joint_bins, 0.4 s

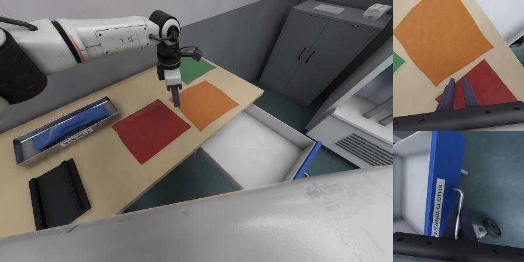R joints 39 114 -116 118 -141 -19 -81, 174 -438 754, 48 31 -82, -69 -45 -57, 12. L joints 98 2 -103 60 -81 81 -32, 559 -2 922, 7 1 -100, -100 -3 -7, 20. Torso joints 351. Base. Head -10 56. Camera 140 -13 1308, 55 -10 -83, -17 -98 0

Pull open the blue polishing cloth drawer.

120 127 128 123 136 119 119 0 127 128 128 128 128 127 128 40 129 128 128 128 128 128
